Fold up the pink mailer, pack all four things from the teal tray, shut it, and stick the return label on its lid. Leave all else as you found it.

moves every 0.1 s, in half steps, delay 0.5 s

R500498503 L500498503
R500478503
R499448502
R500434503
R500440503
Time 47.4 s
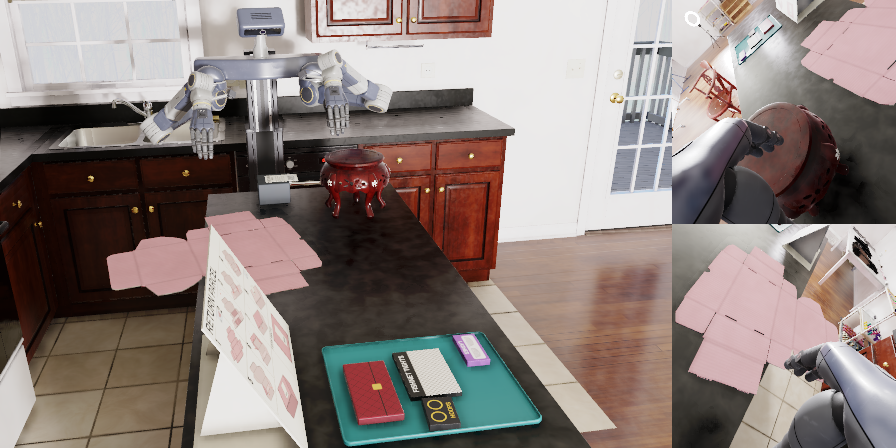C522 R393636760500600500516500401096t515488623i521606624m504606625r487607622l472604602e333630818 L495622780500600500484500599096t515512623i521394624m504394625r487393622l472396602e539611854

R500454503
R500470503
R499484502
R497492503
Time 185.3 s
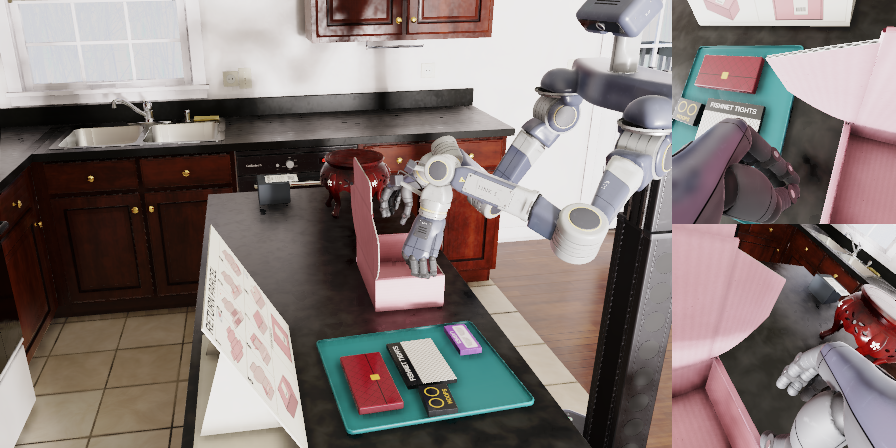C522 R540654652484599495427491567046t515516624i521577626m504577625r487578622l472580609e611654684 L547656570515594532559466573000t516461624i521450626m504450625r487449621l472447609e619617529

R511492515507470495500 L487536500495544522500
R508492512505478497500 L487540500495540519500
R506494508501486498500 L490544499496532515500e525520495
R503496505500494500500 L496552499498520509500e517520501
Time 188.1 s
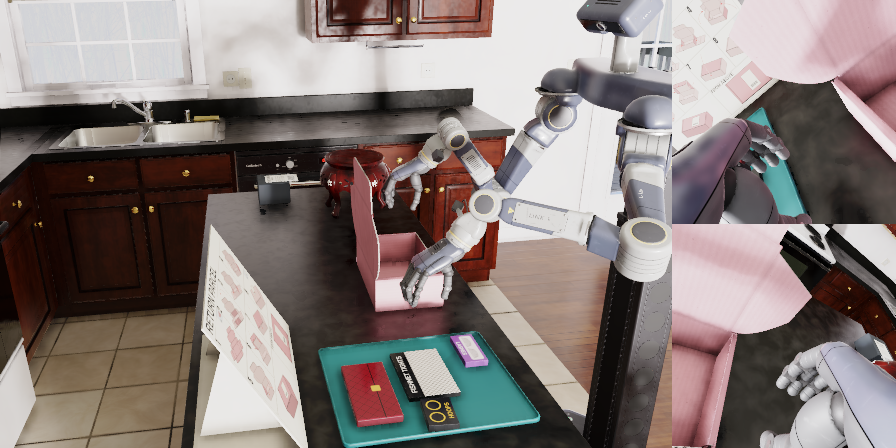C522 R545649660493600499402493520046t515516624i521577626m504577625r487578622l472580609e615656692 L550663555500600500599500514060t516491624i521416625m504416626r487416621l472413609e643619515

L500498503
hold
hold
R509500505501498498500i500501500m500501500 L508496506
R539504519501486496500t500491500i500509500m500509500r500508500l500509500 L529476527500504500500t500509500i500492500m500492499r500492500l500495499
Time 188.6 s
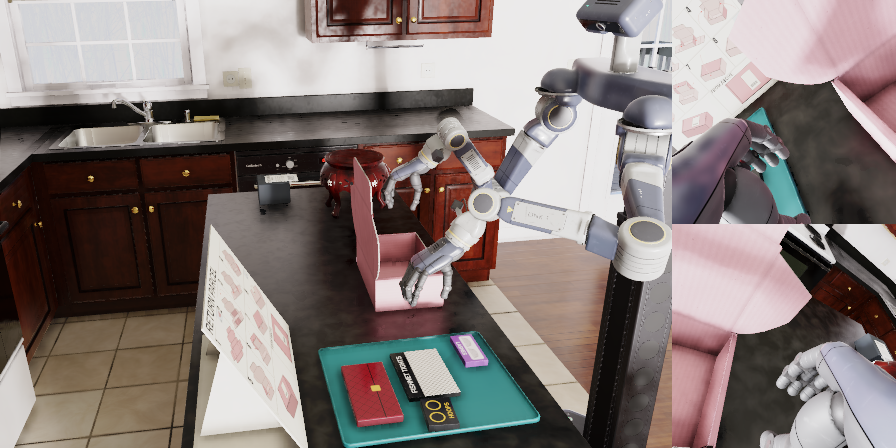C522 R545649660493600499402493520046t515516624i521577626m504577625r487578622l472580609e615656692 L550663555500600500599500514060t515490624i521415625m504416626r487415621l473413609e642619516

R571508533501472493500t500483500i500518500m500517500r500517500l500515498 L550458547500510500500t500517501i500484501m500483500r500484500l500488496
R580508538501470493500t501479500i500524499m500522500r500521500l500518494 L556452552500510500500r501488500l500488495
R570506532502474494500t501481499m500520500r500520500l500515493e547518516 L551456545500508500500i500493499r500491500l500492496e501482493
R549504523502480494500t500487498 L536470532500506500500e497480495
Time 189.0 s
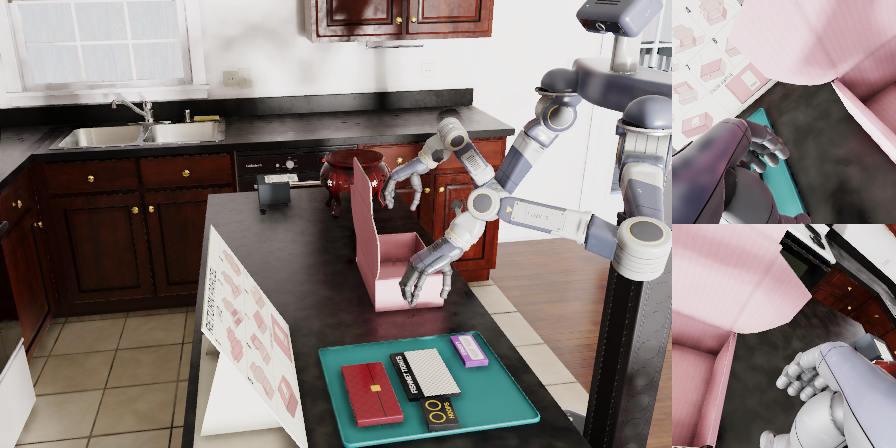C522 R545649660493600499402493520046t515516624i521577626m504577625r487578622l472580609e615656692 L550663555500600500599500514060t515490624i521415625m504416626r487415621l473413609e642619516

R528504513501486496500i500504499 L522484521e496490499
R513502506 L509492510
R506500502
Ri500501500
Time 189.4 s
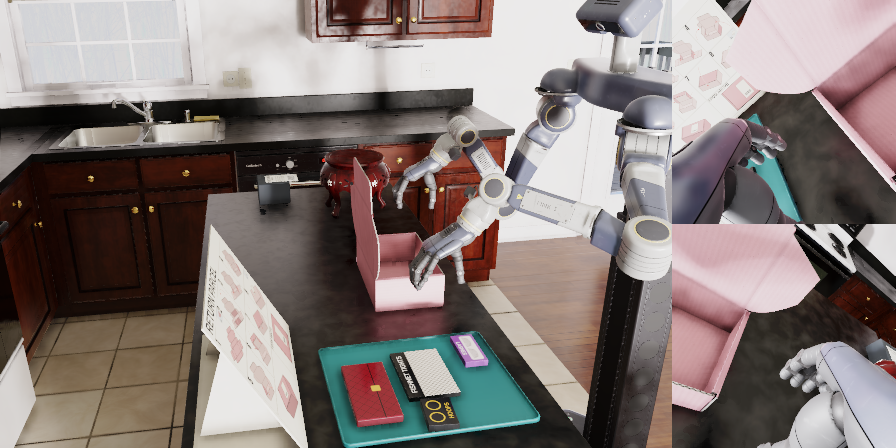C522 R559651666498600499400498502086t515497625i521599626m504598626r487598622l472596606e627661695 L560655564500600500600500508092t515506625i521399626m504400626r488401621l473402606e644617514

L503498500500502500500
hold
hold
hold
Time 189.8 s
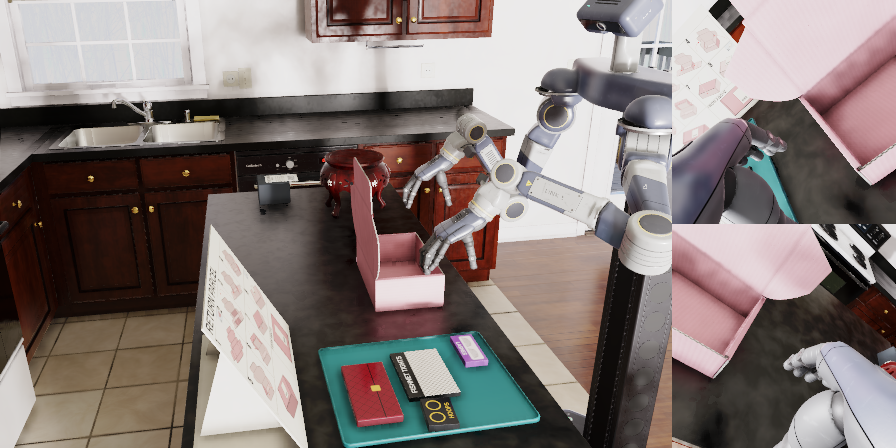C522 R565651669500600500400500493096t515488623i521605624m504606626r487606622l472602604e630662696 L563651568500600500600500507091t515507624i521403627m504399626r487398622l473402606e644615513

hold
R502500501
hold
R502500501
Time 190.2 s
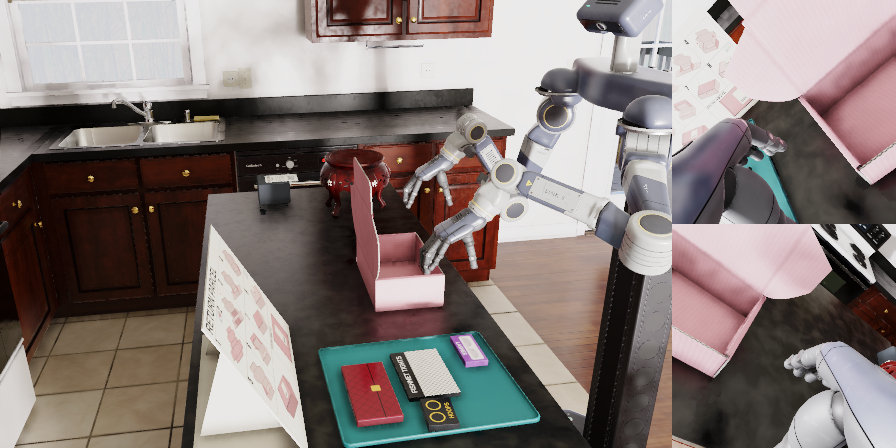C522 R565651669500600500400500493096t515487623i521606624m504606626r487606622l472602603e630662696 L563651568500600500600500506091t515507624i521403627m504399626r487398622l473402606e644615513

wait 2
Ri500501500
Rt501494497i500508496m500505497r500502499
Rt500486492i500516491m500511493r500509495l499506496
Rt501480487i500520487m500520487r500515490l499512491
Rt497483487i500518486m500519486r501516489l497520484
Rt500490491i500511490r500515488l498516486
Ri500506494r500510492l499510490
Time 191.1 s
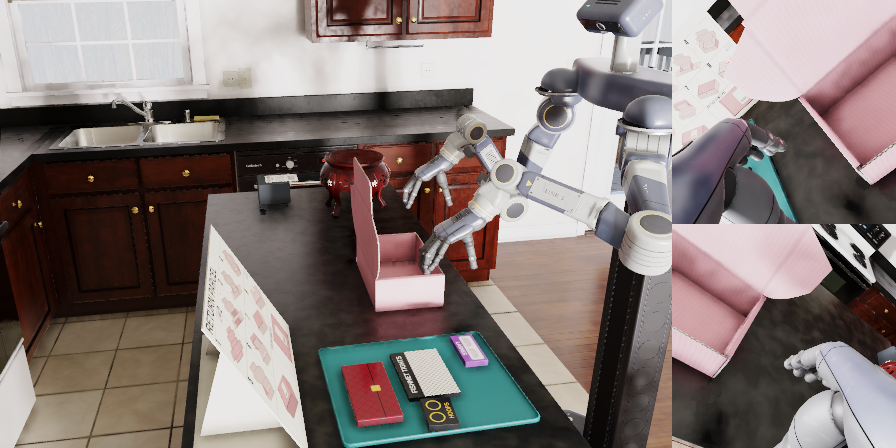C522 R565652669500600500400500493096t515486622i521607624m504607625r487607622l472602603e630662696 L563651568500600500600500506091t515507624i521403627m504399626r487398622l473402606e644615513

Rm500502498r500506495
Rt500499499l499504496
B501502500
Rl499504495 B502509502
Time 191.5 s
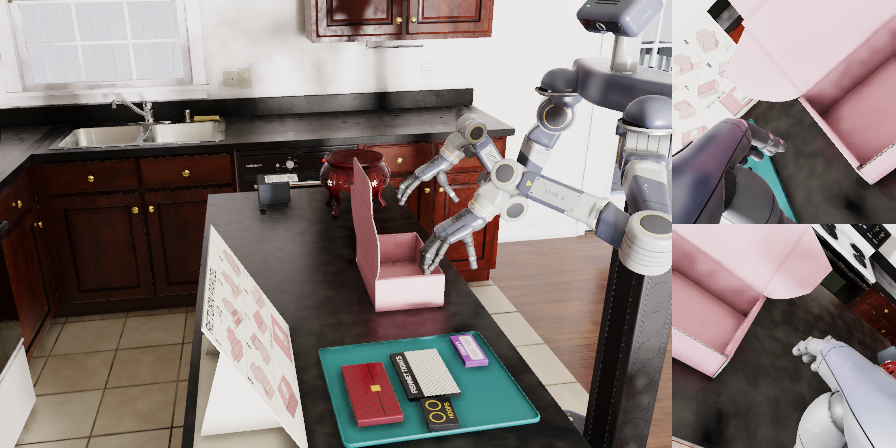C522 R565652669500600500400500493096t514465608i521628610m504628610r488625610l470618591e630662696 L563651568500600500600500506091t515507624i521403627m504399626r487398622l473402606e644615513

L502500501 B504518503
B507527505
B509536506
B511544508
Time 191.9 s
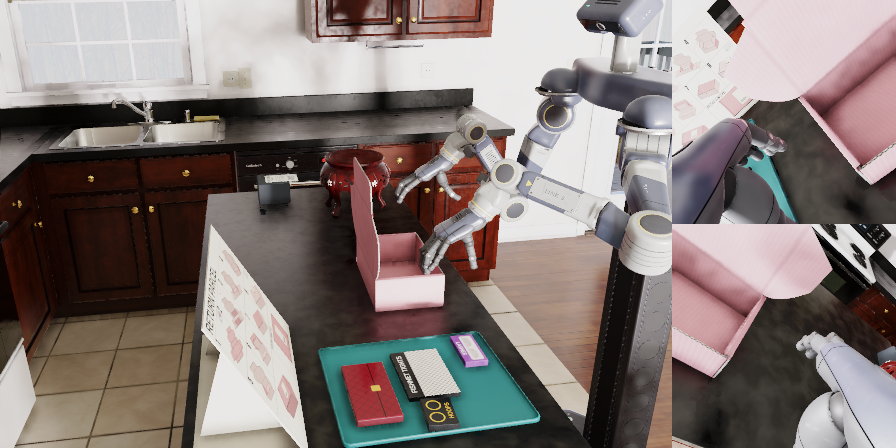C522 R565652669500600500400500493096t515464606i521630607m504630608r487631605l470623586e630662696 L563651568500600500600500506091t515507624i521403627m504399626r487398622l473402606e644615513

B513550509
B514555510
B514558510
B515561511
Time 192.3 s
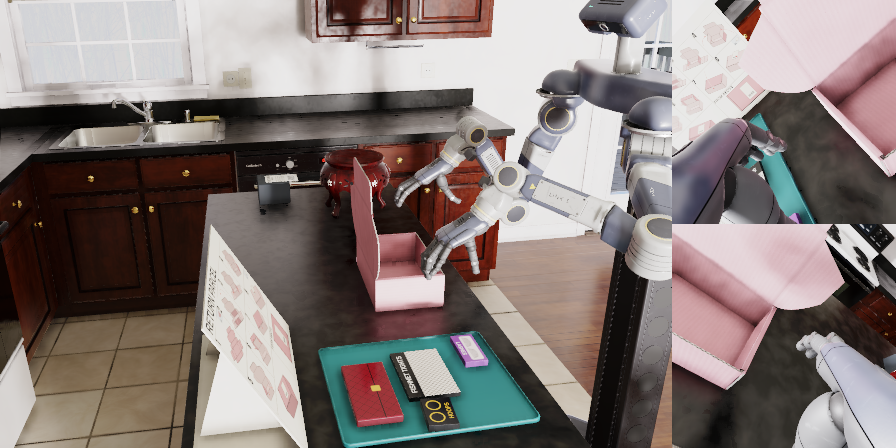C522 R563652656500600499400500492096t515464606i521630607m504630608r487631605l469625584e628662683 L563651555500600500600500507091t515507624i521403627m504399626r487398622l473402606e645615501

R503498500 B515562512
B515562511
B515559511
B514556510
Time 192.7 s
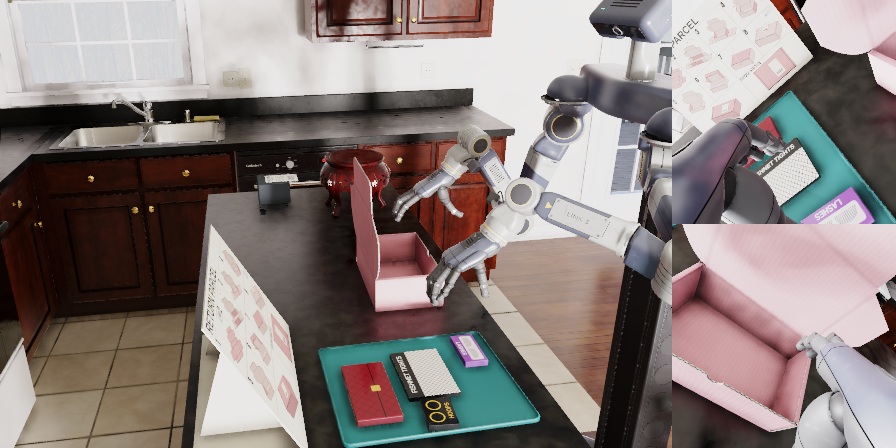C522 R560652627500600500401500489096t515464606i521630607m504630608r487631605l469625583e624662657 L563652527500600500599500510091t515507624i521403627m504399626r487398622l473402606e646615476

B513552509
B512546508
B510538507
B507531506
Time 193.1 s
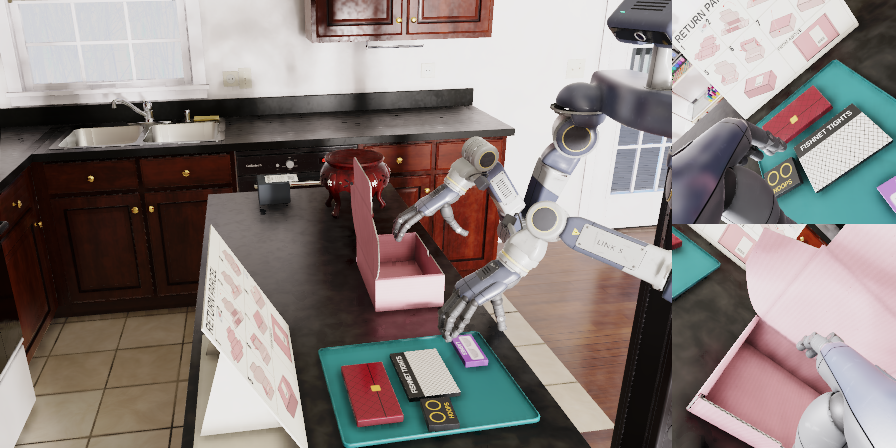C522 R558652598500600500401500486096t515464606i521630607m504630608r487631605l469625583e621662634 L564652498500600500599500513091t515507624i521403627m504399626r487398622l473402606e648615453

B505522504
B503513502
hold
hold
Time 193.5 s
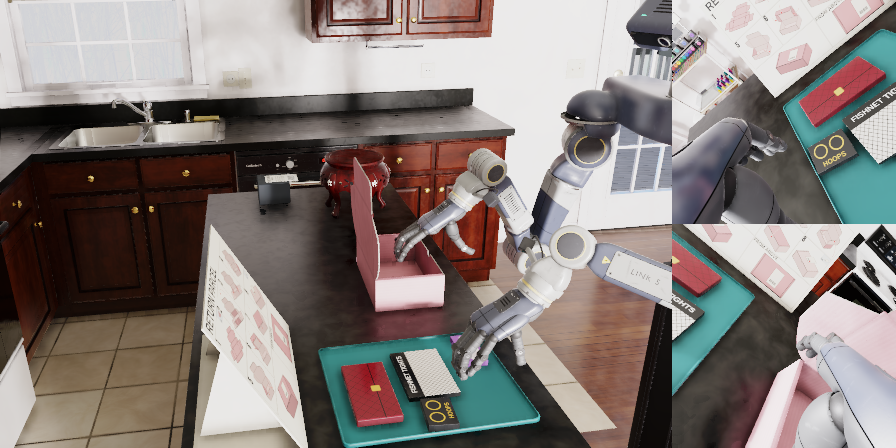C522 R556652569500600500401500483096t515464606i521630607m504630608r487631605l469625583e618662604 L566652469500600501599500516091t515507624i521403627m504399626r487398622l473402606e651615424

hold
hold
hold
hold
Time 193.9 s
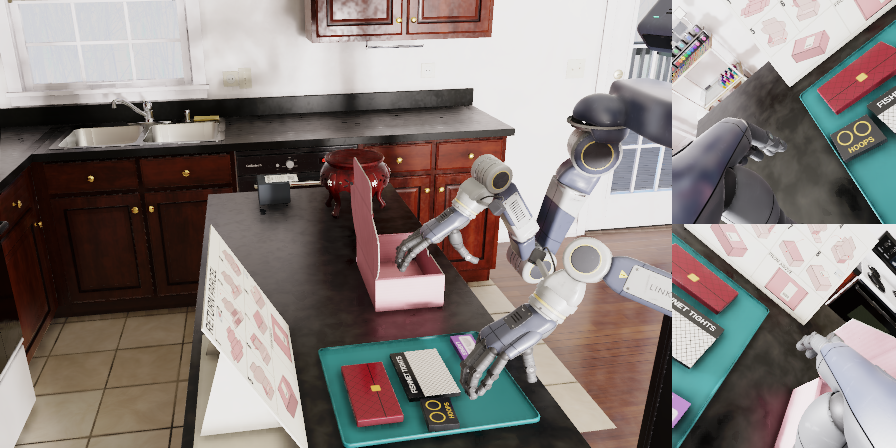C522 R556652562500600500402500482096t515464606i521630607m504630608r487631605l469625583e618662597 L566652462500600500599500517091t515507624i521403627m504399626r487398622l473402606e652615417

hold
hold
hold
L458498532t500502499i500494498m500498499r500498500l499495498
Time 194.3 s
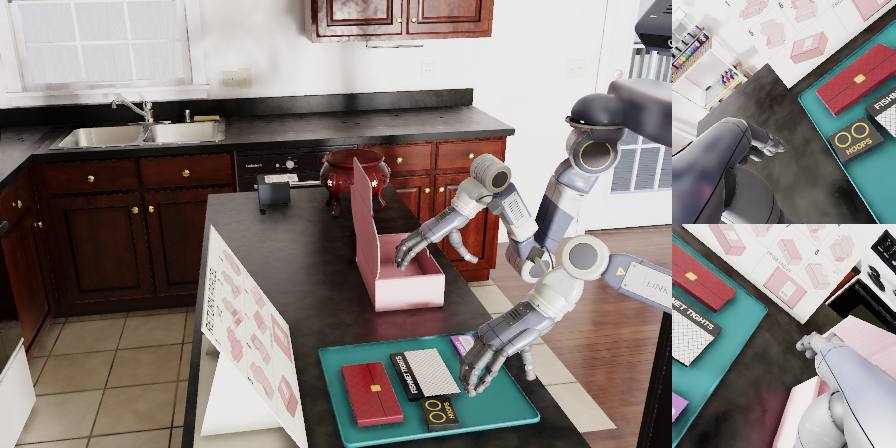C522 R556652563500600500402500482096t515464606i521630607m504630608r487631605l469625583e618662597 L566651463500600500599500517091t515507624i521403627m504399626r487398622l473402606e653615417

L413498563
L396496575i500494498m500498500e377482548
L396496575e387478557
L399494575e394478568
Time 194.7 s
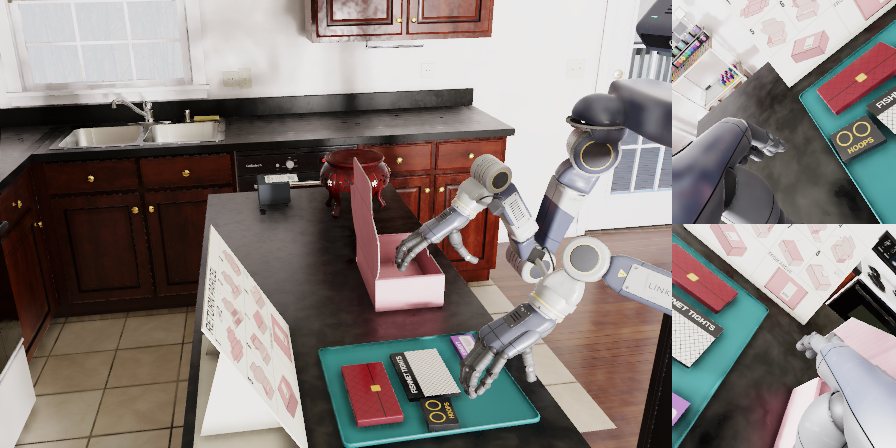C522 R556652563500600500402500482096t515464606i521630607m504630608r487631605l469625583e618662597 L566652462500600500599500517091t515507624i521403627m504399626r487398622l473402606e653615417

L402496574e402480577
L404498571e412482583
L408502567
L428522552
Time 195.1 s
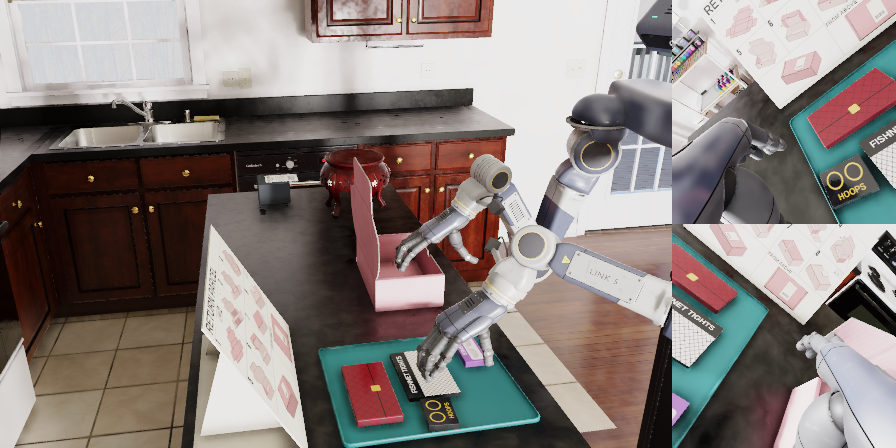C522 R556652563500600500402500482096t515464606i521630607m504630608r487631605l469625583e618662597 L545651477501600500599499517095t515509623i521402626m504396625r487396622l472399604e628612427

L452544536
L477562515
L495568503
L503556497e502520507
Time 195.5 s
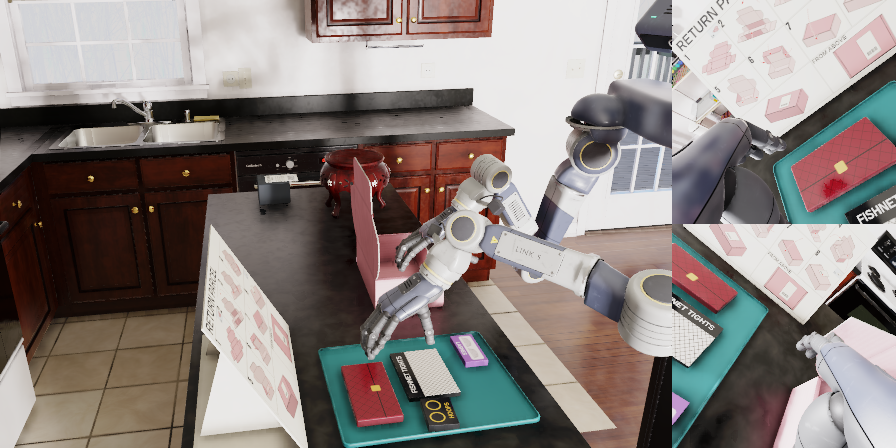C522 R556652563500600500402500482096t515464606i521630607m504630608r487631605l469625583e618662597 L523652493501600500599499517095t515509623i521402626m504396625r487396622l472399604e609608445

L503536497
L501518498
hold
hold
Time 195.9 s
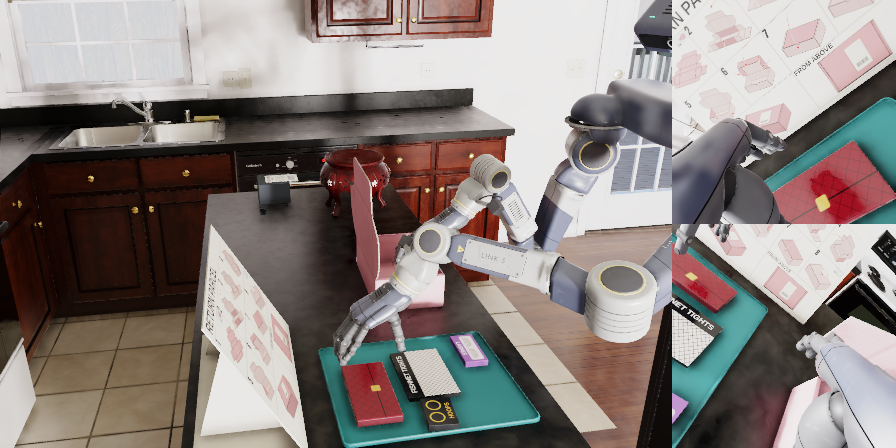C522 R556652563500600500402500482096t515464606i521630607m504630608r487631605l469625583e618662597 L516664498501600500599499517095t515509623i521402626m504396625r487396622l472399604e605614453

hold
hold
hold
L504498498
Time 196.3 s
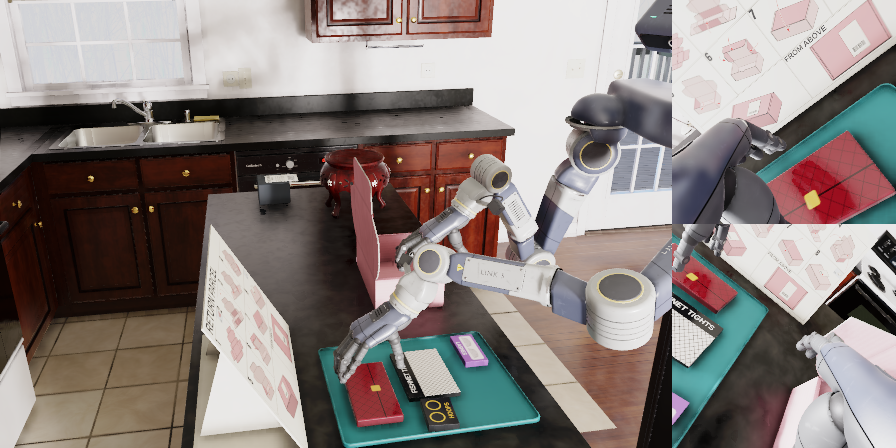C522 R556652563500600500402500482096t515464606i521630607m504630608r487631605l469625583e618662597 L516669497500600500599500517095t515509623i521402626m504396625r487396622l472399604e606615453

L503498497
hold
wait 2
L503526500
L504552501
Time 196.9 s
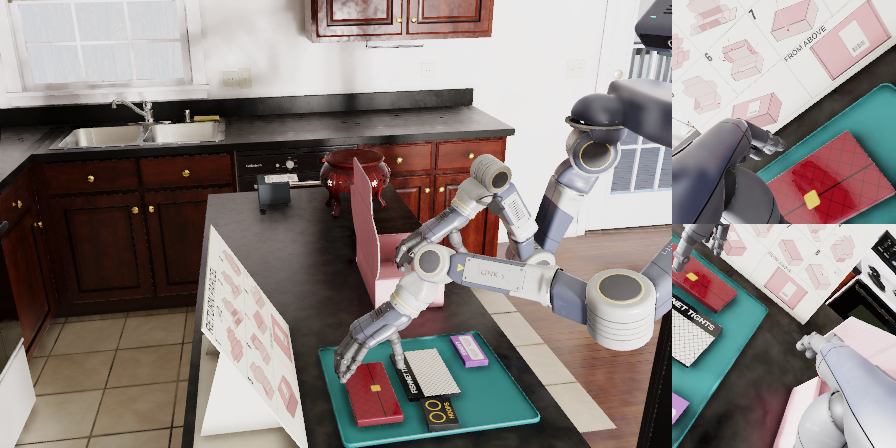C522 R556652563500600500402500482096t515464606i521630607m504630608r487631605l469625583e618662597 L516669497500600500599500517095t515509623i521401626m504396625r487396622l472399604e606615453

L504556501
L502546501
L503530500
L503516500
L501506498
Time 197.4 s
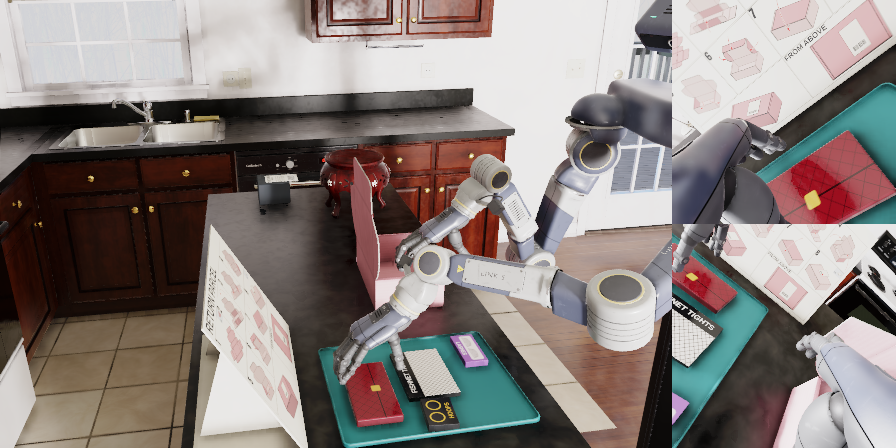C522 R556652563500600500402500482096t515464606i521630607m504630608r487631605l469625583e618662597 L517674497500600500599500517095t515509623i521401626m504396625r487396622l472399604e607618454

Lt500492501i500499499m500504500r500504500l500504502
Lt500491501i500500499m500505500r500505500
Li500499499r500505500l500504502
Lt499500500i500494498m500506500r500505500l500505502
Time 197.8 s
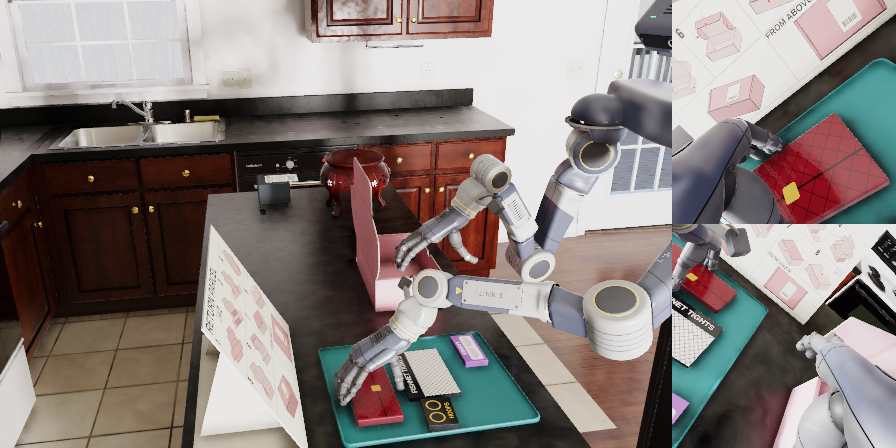C522 R556652563500600500402500482096t515464606i521630607m504630608r487631605l469625583e618662597 L517682497500600500599500517095t515509623i521401626m504396625r487396622l472399604e607621456

Lm500506500r500505500
Lm500506500r500505500l500504501
Lm500506501r500505500l500507501
Lm500506501r500505500l500508501
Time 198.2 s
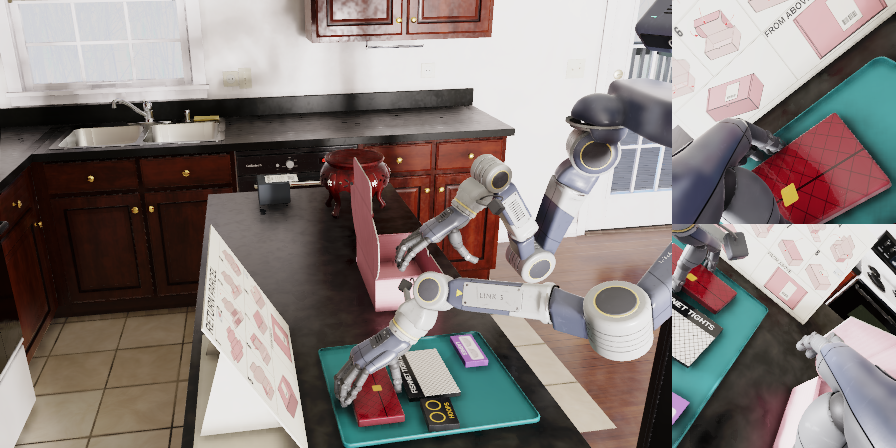C522 R556652563500600500402500482096t515464606i521630607m504630608r487631605l469625583e618662597 L516683497499600500599501517088t515504624i521403627m504399625r487400622l472403606e607622456

Lm500506501r500499500l500507501
Ll500506500
Lm500505500l500505500
Lm500505500l500505500
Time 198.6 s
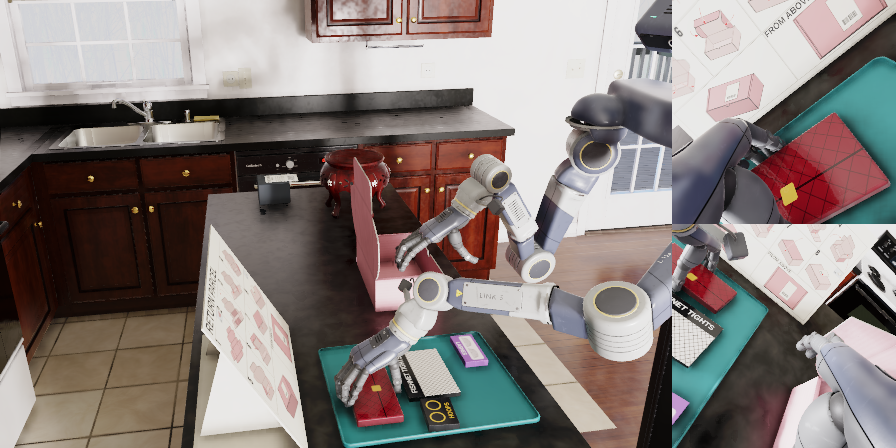C522 R556652563500600500402500482096t515464606i521630607m504630608r487631605l469625583e618662597 L516683497499600500599501517087t515505624i521401626m504404625r487406622l473409608e607622456

Lt500495501i500497499m500501500l500491500
Lt501491502i500499500r500501500l500484498
Lt501486501i500501500m500503500
Lt500488501m500504500r500502500
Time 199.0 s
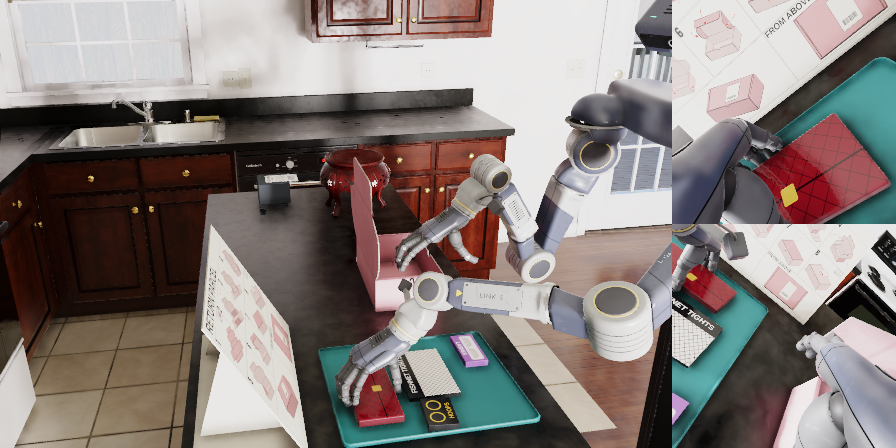C522 R556652563500600500402500482096t515464606i521630607m504630608r487631605l469625583e618662597 L516683497499600500599501517086t515505624i521401626m504406625r487406622l473419609e607622456

Li500502501m500506501
L503498500i500502501m500508501r501503500l500501500
R499500492t500504504i500494505m500496504r500495504l501497504 L503494500m500508500
R490498453t500511509i500486511m500488510r500488510l502491510 L503484500t499491501r501503500
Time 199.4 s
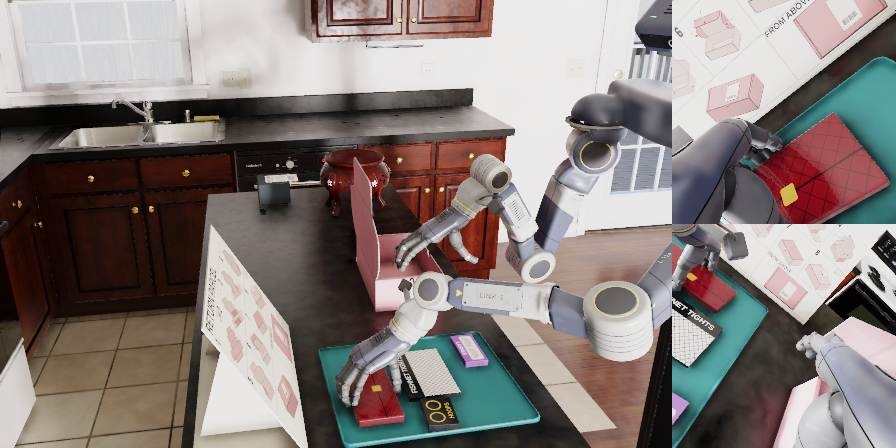C522 R556652563500600500402500482096t515464606i521630607m504630608r487631605l469625583e618662597 L516683497499600500599501517084t515502625i521401626m504406625r487406622l472408608e607622456

R481496411t500512509i500486511m500488510r500488510l502491510 L501468498e494480495
R476496391t501510507i500486509m500487509r500488509l502489510 L501446498r500503500
R474496387t501506504m500494504r500494504l501495504 L503426500
R476496389t500504502m500495503r500494504l500495504 L503408500500498500500
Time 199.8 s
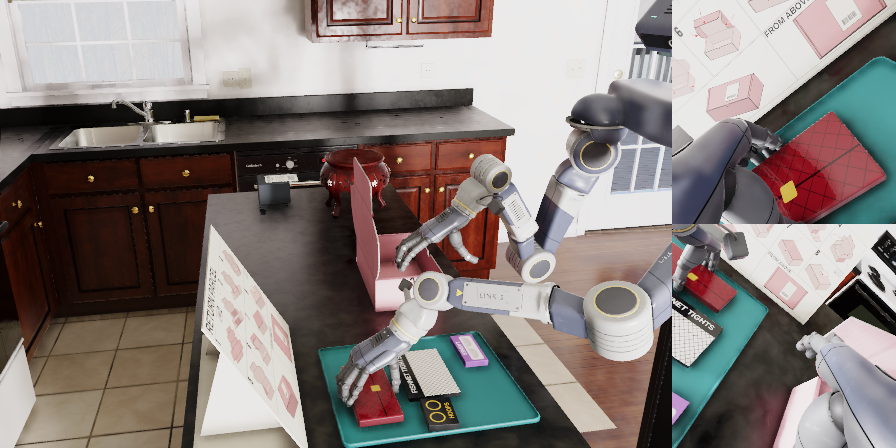C522 R556652563500600500402500482096t515464606i521630607m504630608r487631605l469625583e618662597 L517683497499600500599501517080t516499625i521402627m504406625r487406621l472406607e607622456

R477496393t500504502m500496502r500496502l500497503 L507400498e490452487
R478502401t500505503 L523410488t498490500
R481512411t500499500i500498501 L542430475500498500500
R488532436t500495497i500500501 L566458458
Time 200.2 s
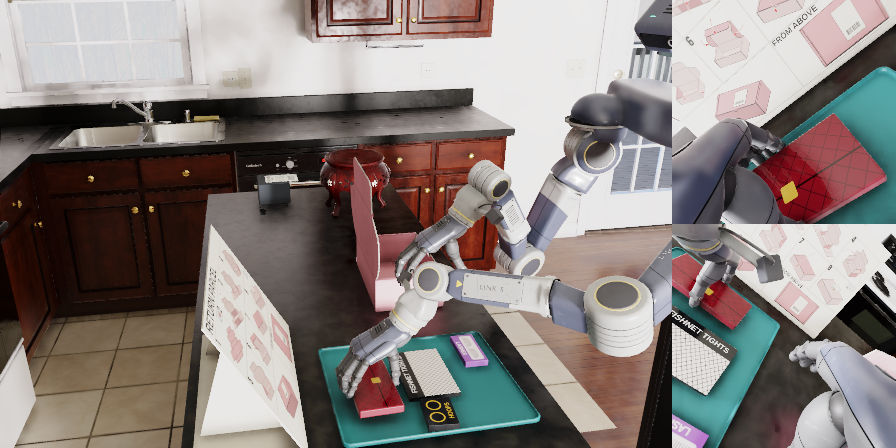C522 R551651543501600500402501482096t515476616i521613620m504616620r488616617l472613596e605656590 L516674497500600500599500517079t516500625i521404627m504407625r488407621l472406607e606617454

R492550462t500501500i500501500m500501500 L584482445498496499500
R497560485499502502500t500507503i500500499m500501500 L597496443t497493500i500502500r500501500e567512429
R500562497t500512504i500500499m500498500 L601500441501498498500t494493500i501505501m502507500r500499500e577512429
R499550504t500513504i501502499m500496501 L603502442e586514434
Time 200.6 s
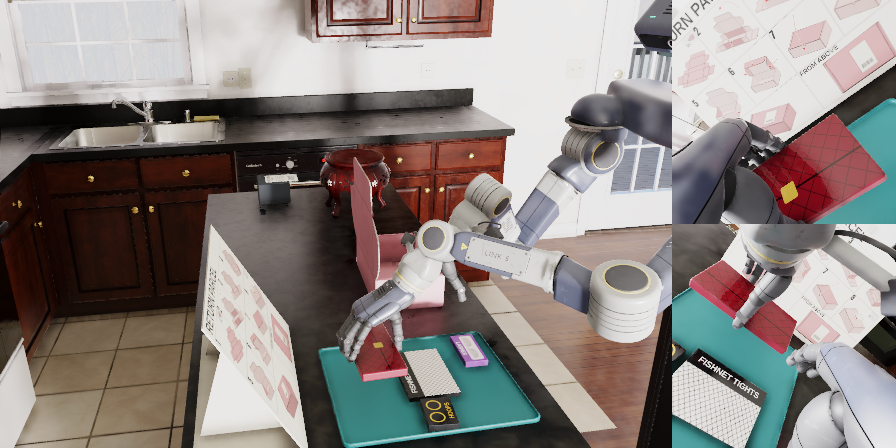C522 R546651523500600500402500482096t515481619i521610621m504611622r488612619l472609599e597651581 L518656496500600500598500518079t515499625i521404627m504407625r487407621l472406607e606610450

R502532504t500497499i501508497m500501500l499502498 L598500439500498497500
R500514503i501508497m500502500 L591500441t500490501i500497499m500507500r500501500l500501501
Ri500508497l499503498 L583500447500498500500
L563500462500498500500t502490501i500495499m500508500
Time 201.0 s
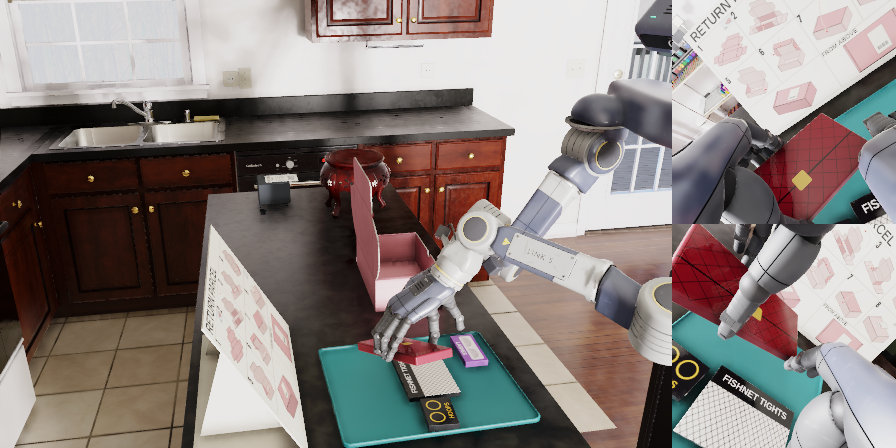C522 R544663512500600500401500483096t515484621i520602625m504611623r488611619l472607600e600653578 L538651482499600499598501522079t517499625i520401626m503407625r488409621l472406607e623611431

Ri500505498 L540500476l501500500e543498486
Ri500505498l500500499 L518498491
R502500504 L506498499t499491501i499500500
hold
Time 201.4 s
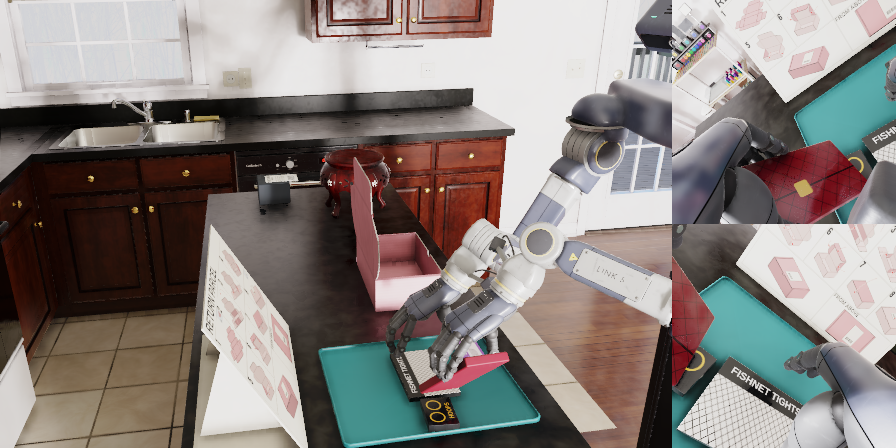C522 R544669512500600500401500483096t515485621i521606624m504611623r488611619l472607601e602654579 L559651469500600500597500523077t513499624i521407628m504407625r488409621l472406607e643615420

Rl499503498 Li500501500l499500500
Rl499503498
Rl499503498
Rl500501499
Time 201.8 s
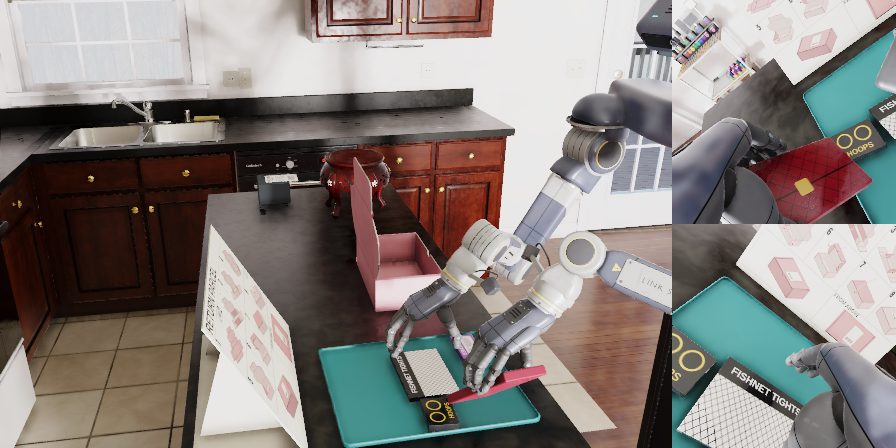C522 R544669512500600500401500483096t515483620i521612622m504611623r488611619l472609599e602654580 L566651464499600500597501524079t515499625i521403627m504407626r488409621l473406607e650615418

L501498506
R502496501
Rl499503498
Rl499503498
